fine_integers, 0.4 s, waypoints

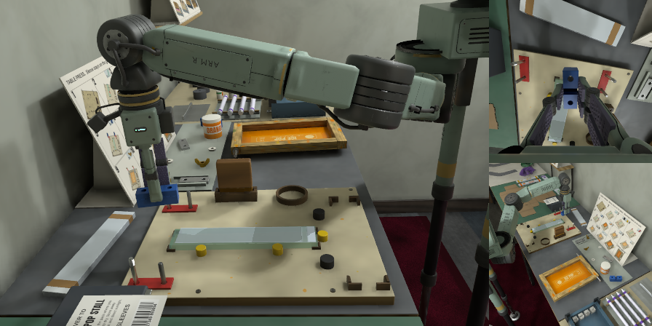R 749 266 125, 0 -1 -100, 17 -99 1, 23. Base. Camera 529 888 454, 9 -90 -42, -100 -7 -7
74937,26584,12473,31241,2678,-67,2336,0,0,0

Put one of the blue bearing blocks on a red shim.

74285,39025,10702,31382,76,4,1420,-1,2,-1
